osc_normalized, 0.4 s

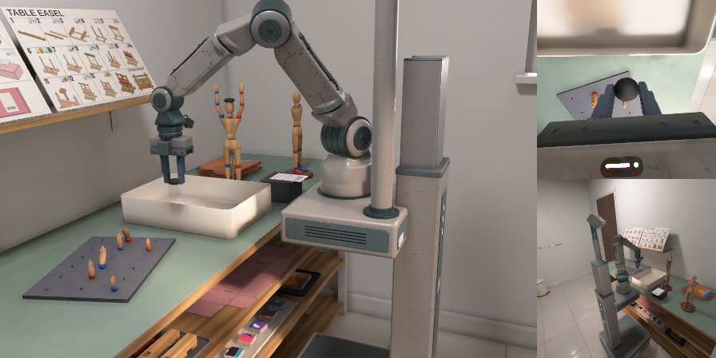R 488 224 176, 0 0 -100, -100 -7 0, 35. Base. Camera -362 1367 564, 42 -86 -27, -90 -43 -3

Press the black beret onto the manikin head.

[-0.121, -0.670, 0.357, 0.008, 0.002, 0.062, 0.98, 0.000, 0.000, 0.000]
